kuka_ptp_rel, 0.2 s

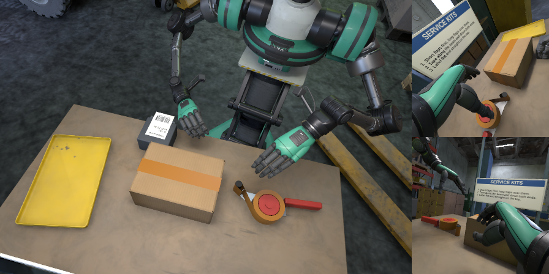R joints -10 50 -11 118 145 -20 -76, 444 -130 133, 35 77 -53, 67 19 71, 28, tips 15 26 124, 21 68 126, 4 68 125, -12 68 122, -28 71 109. L joints 47 43 -32 119 54 -72 22, 518 101 231, 14 -20 -97, -85 48 -21, 96, tips 15 12 123, 21 -106 124, 4 -107 126, -13 -107 122, -28 -104 102. Torso joints 254. Base. Camera 952 30 875, -54 -16 -83, -40 91 8

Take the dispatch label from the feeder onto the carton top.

R: PTP_REL {A1 -10.29, A2 -14.67, A3 12.78, A4 -1.30, A5 -4.91, A6 -11.27, A7 -7.32}
L: PTP_REL {A1 5.42, A2 -3.49, A3 -3.32, A4 -2.18, A5 0.06, A6 -4.00, A7 -2.89}
L: GRIP(95.9)
